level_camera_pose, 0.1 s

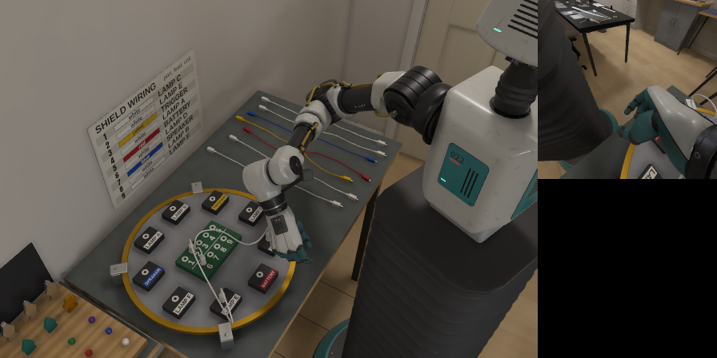R 95 1007 717, 50 86 8, 2 8 -100, 13, tips 15 27 125, 15 66 125, 6 44 74, -10 40 66, -22 39 60. Base. Camera 1142, 0 72 69, 100 0 0
R524752429550586508502508400013t500500500i500500500m500500500r500500500l500500500 B500500500

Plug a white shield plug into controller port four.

R524752430550586507502508400013i499500500m500500501l501500499 B473486441
